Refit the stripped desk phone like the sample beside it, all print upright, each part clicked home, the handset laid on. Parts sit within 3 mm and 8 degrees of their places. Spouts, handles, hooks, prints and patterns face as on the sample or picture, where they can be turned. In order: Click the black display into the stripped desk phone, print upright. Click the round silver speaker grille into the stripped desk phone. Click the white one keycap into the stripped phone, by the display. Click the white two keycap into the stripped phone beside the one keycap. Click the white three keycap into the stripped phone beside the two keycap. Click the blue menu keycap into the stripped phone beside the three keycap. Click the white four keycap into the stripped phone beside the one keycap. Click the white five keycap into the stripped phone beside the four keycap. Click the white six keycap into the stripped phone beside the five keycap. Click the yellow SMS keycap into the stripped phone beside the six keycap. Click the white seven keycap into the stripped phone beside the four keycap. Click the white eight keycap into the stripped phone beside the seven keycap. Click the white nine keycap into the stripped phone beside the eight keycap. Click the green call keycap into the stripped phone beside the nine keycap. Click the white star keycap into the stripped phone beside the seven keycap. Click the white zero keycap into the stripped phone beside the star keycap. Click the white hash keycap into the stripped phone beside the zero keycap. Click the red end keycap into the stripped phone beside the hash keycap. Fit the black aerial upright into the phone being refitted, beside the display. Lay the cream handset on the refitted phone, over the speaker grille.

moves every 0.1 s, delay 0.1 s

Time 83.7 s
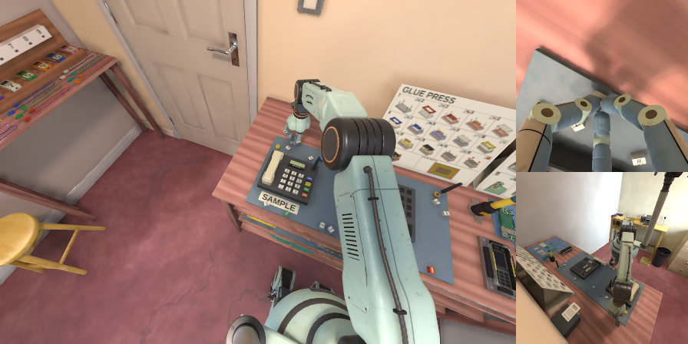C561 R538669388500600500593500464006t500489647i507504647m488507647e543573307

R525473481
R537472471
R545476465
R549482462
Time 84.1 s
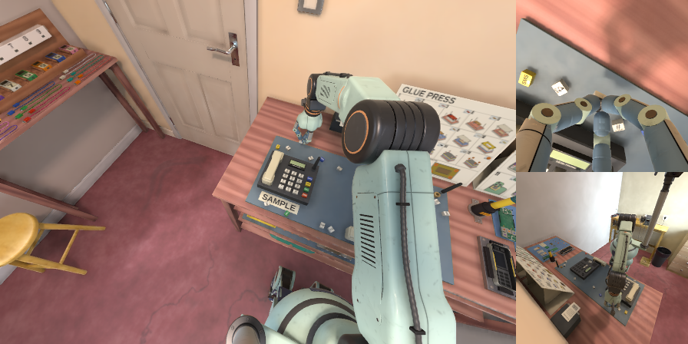C561 R548658380500600501593501464006t500489647i507504647m488507647e549557301

R550489461
R550495461
R549499461
R550500461
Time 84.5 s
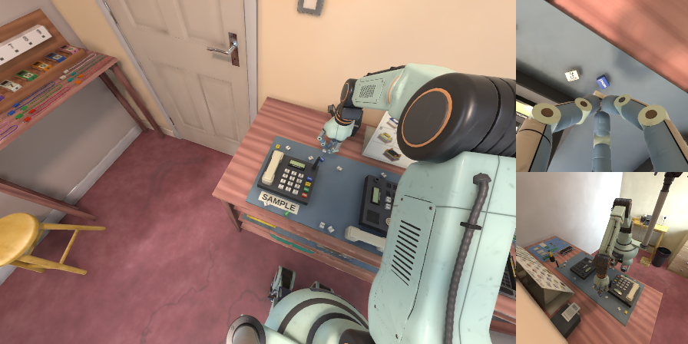C561 R570653363499600501593501464006t500489647i507504647m488507647e560541290

R550500461
R549500461
R549500461499501499500
R550501461
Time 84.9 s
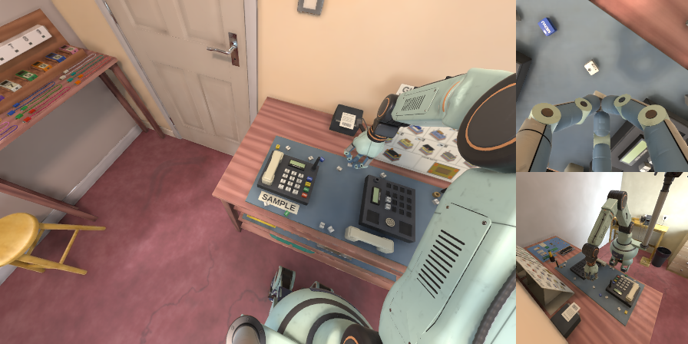C561 R592653346499600501593501464006t500489647i507504647m488507647e570534282

R550503462
R549505462500500500500
R542509467
R533512474
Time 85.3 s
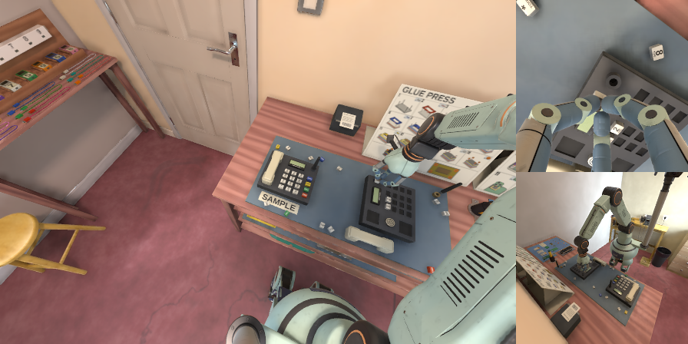C561 R614654329499600500593501463006t500489647i507504647m488507647e580532274

R520511485
R509507493
R503504497
hold
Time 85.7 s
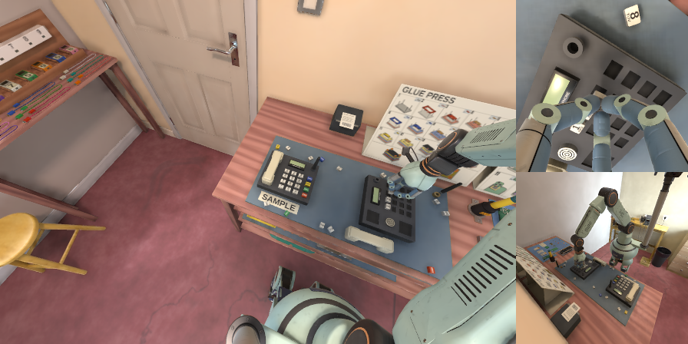C561 R624658321500600500593501463006t500489647i507504647m488507647e585533273

R500500501
hold
hold
hold
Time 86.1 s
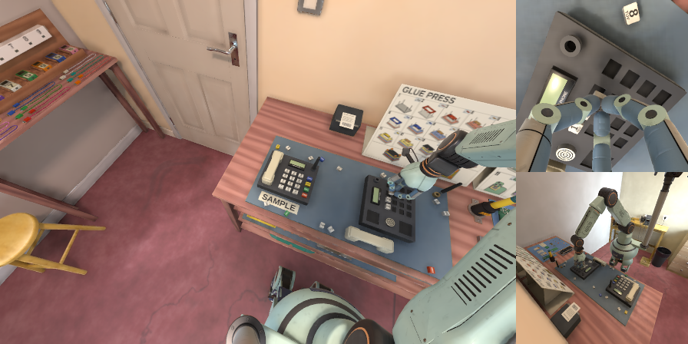C561 R624659321500600500593500463006t500489647i507504647m488507647e585534273

R499502501
R499504502500499499500
R499505501
R499505500
R500506500
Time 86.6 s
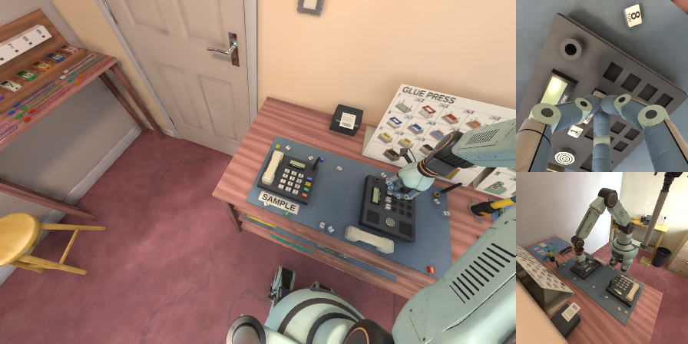C561 R624660321501600500593499464006t500489647i507504647m488507647e585534273

R500507500
R500510500
R500513500
R500514500
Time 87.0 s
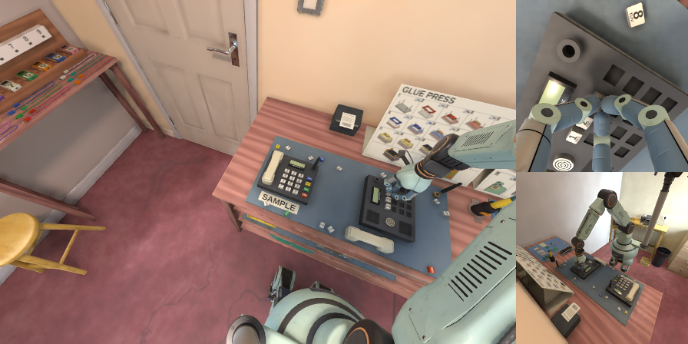C561 R624663321501600500593499464006t500489646i507504647m488507647e586536275

hold
R501506500
R500499500
R500498500
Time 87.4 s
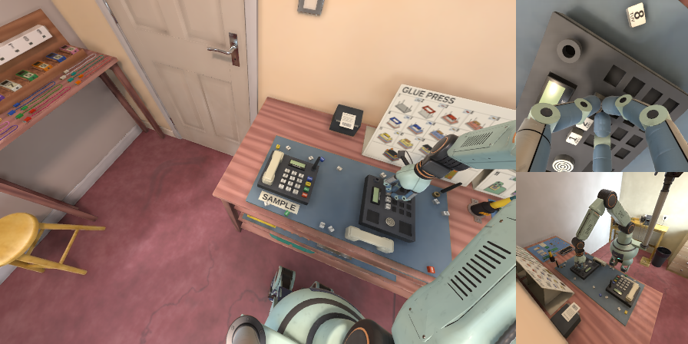C561 R624663322501600500593500464006t500490646i507505646m488507647e587536275

hold
hold
R500495500t500507496i491495494m511493493
R499491501t500498499i500500498m503498497
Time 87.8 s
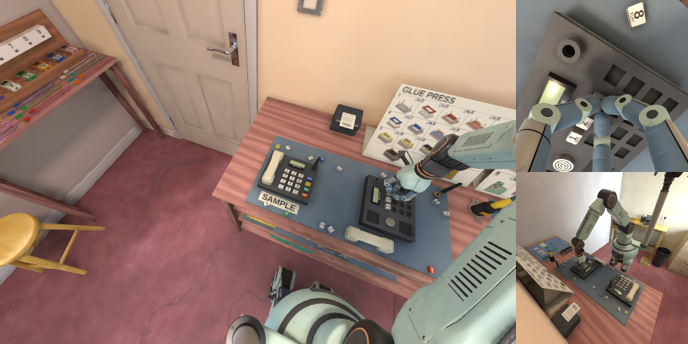C561 R624663321501600500593499464006t500489646i507504646m488507647e586536274

R494487505500498500500t500489500i511506500m494503499
R487485511500494500500t500486501i514508501m490505500
R474489521500488500500t500488501
R462495530500482500500
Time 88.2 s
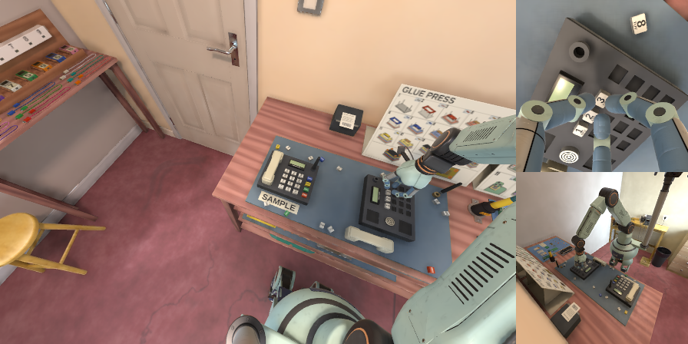C561 R621658324501600500595499468019t500481646i514508646m485509646e583533274

R453499537500475500500
R450501539500471501500
R450504540500469501500
R449507540500468501500
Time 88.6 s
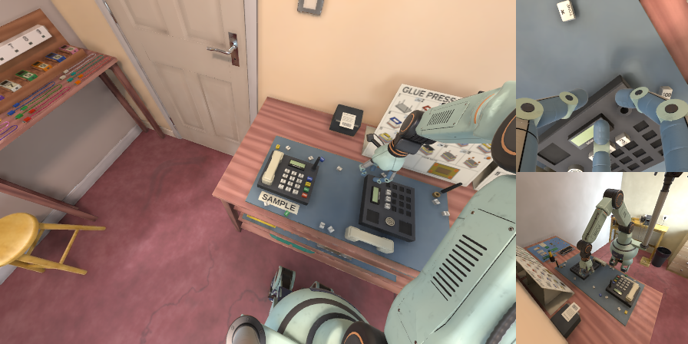C561 R602657339501600500600499503034t500475647i521512647m478512647e574534280

R449512541500470501500
R451516540500472500500
R457518534501477500500
R465517528501483501500
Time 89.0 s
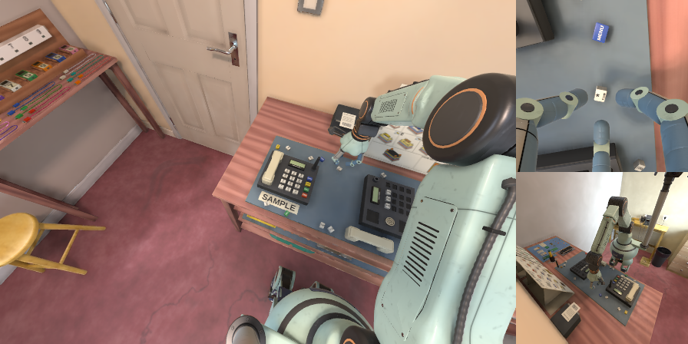C561 R580662356501600499588500547034t500475647i521512647m478512647e565543290

R478513517501490501500
R490508508
R497503503500499500500
hold
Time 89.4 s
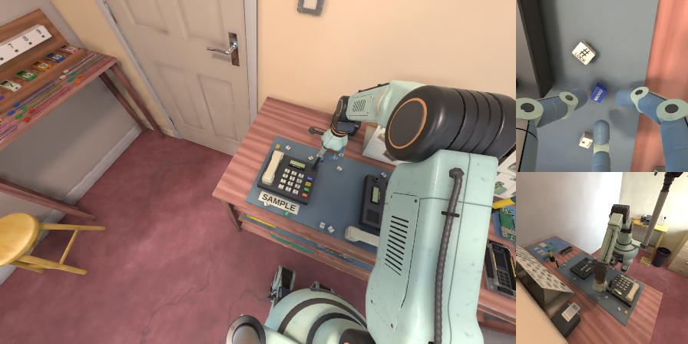C561 R569667364500600500579500561034t500475647i521512647m478512647e560550296

hold
hold
hold
R501505499t500505500i495497500m505498500
R501508499500499500500
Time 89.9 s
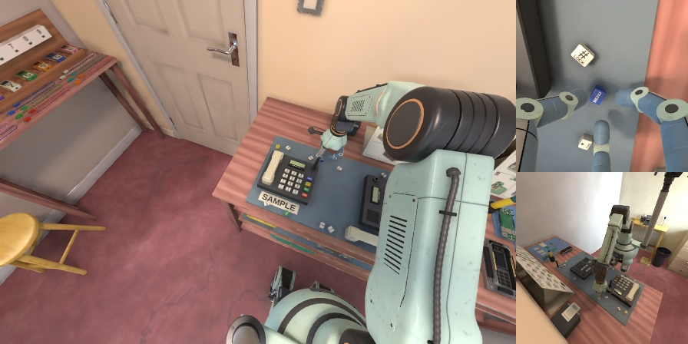C561 R568667365500600500579500562034t500475647i521512647m478512647e559551297

R501507500t500505500i495497500m505497500
R500504500t500505500i494497500m505497500
Rt500505500i495497500m505497500
R500501500t500505500i495497500m505497500
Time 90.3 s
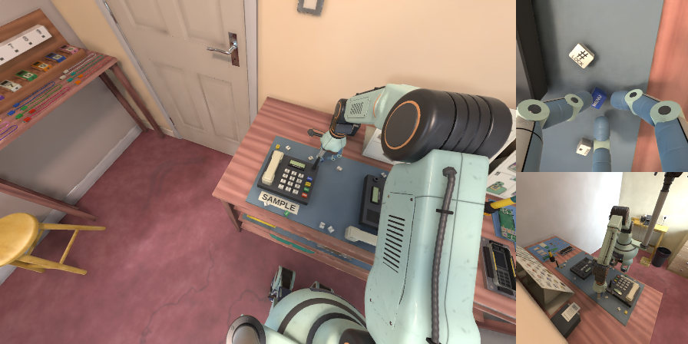C561 R569670365500600500578500562022t500481647i516509647m483509647e560552297

Rt500505500i494497499m505497499
Rt500505500i494497499m506497499
Rt500505500i495497500m505497500
Rt500505500i496497500m504498500
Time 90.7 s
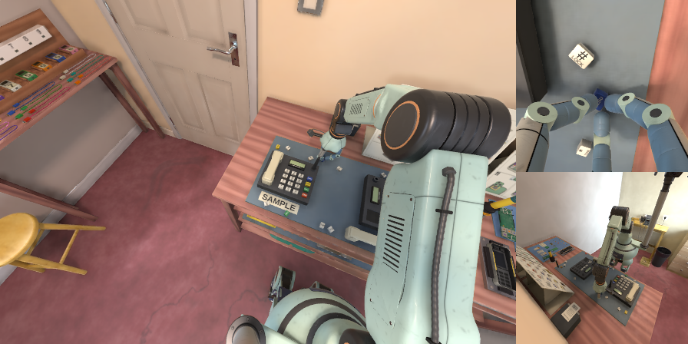C561 R569670365500600500578500562008t500487647i509506647m489506647e560552297

Rt500502499i498498499m502499499
Rt500505497i494496496m506497496
Rt500508495i490494493m510494493
Rt500509495i488493492m512493493
hold
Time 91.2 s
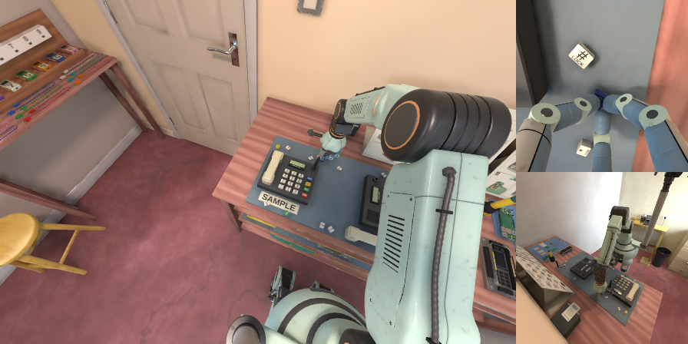C561 R569670365500600500578500562006t500489647i508505647m490506647e560552297

hold
R500497500
R501491499
R506483496500503500500
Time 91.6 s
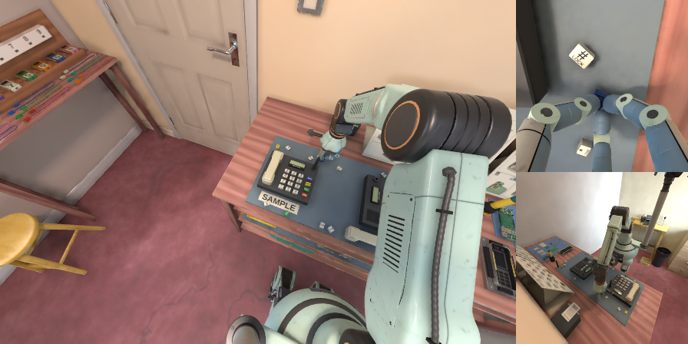C561 R569670365500600500578500562006t500489647i508505647m490506647e560552297

R514476492501506500500
R527470483500512501500
R540469475500518501500
R549474469500525500500
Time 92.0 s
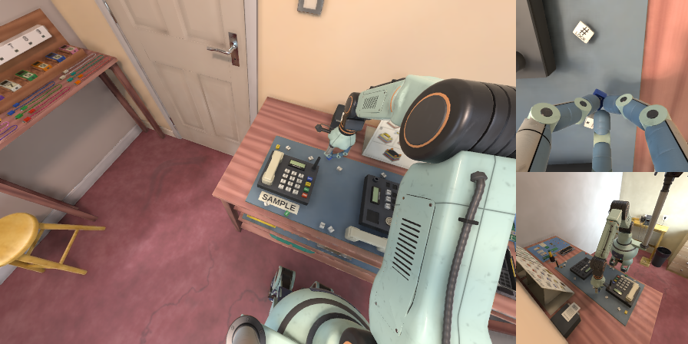C561 R575660361500600500584500554006t500489647i508505647m490506647e563544292

R553480467499530500500
R554488467499532500500
R555496467499532500500
R554505466499531500500
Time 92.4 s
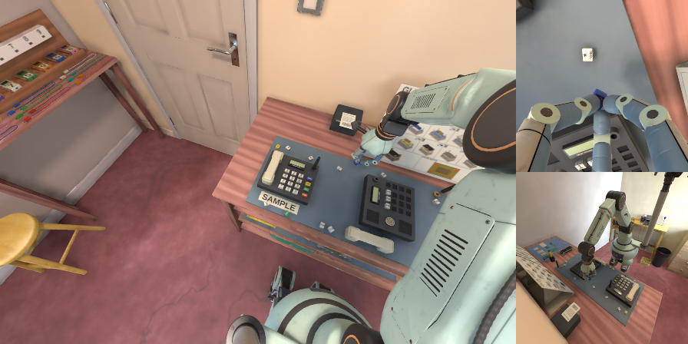C561 R598651347499600501599500514006t500489647i508505647m490506647e572535282

R553511468499529499500
R546515472499523499500
R536517478500516499500
R523513486500510499500
